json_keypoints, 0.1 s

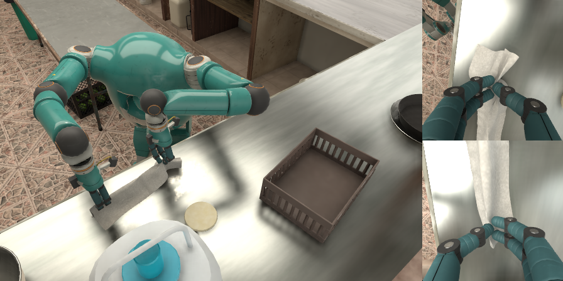R 624 39 64, 4 5 -100, 63 78 6, 0, tips 0 -7 144, 12 6 146, -12 6 146. L 441 176 65, -1 0 -100, 56 83 0, 0, tips 0 8 146, 12 -5 147, -12 -4 148. Camera 1063 426 816, -69 -11 -71, -15 99 0
{"right": {"points": [618.4, 33.7, 183.5, 617.3, 31.5, 63.2, 629.9, 47.0, 64.4], "thumb": [0.0, -6.7, 143.9], "index": [11.5, 6.3, 145.9], "middle": [-11.5, 5.9, 145.5]}, "left": {"points": [441.6, 176.0, 184.6, 446.5, 184.5, 64.6, 435.3, 167.9, 64.6], "thumb": [0.0, 8.4, 146.2], "index": [11.5, -5.2, 147.5], "middle": [-11.5, -4.2, 147.5]}}

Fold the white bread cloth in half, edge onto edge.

{"right": {"points": [598.2, 12.8, 198.5, 595.1, 9.1, 78.1, 608.5, 24.4, 79.0], "thumb": [0.0, -5.5, 143.4], "index": [11.5, 3.6, 144.9], "middle": [-11.5, 4.2, 144.8]}, "left": {"points": [426.2, 162.6, 199.6, 431.4, 170.6, 79.6, 419.4, 154.7, 79.6], "thumb": [0.0, -2.0, 141.7], "index": [11.5, 3.2, 144.2], "middle": [-11.5, 3.9, 144.1]}}
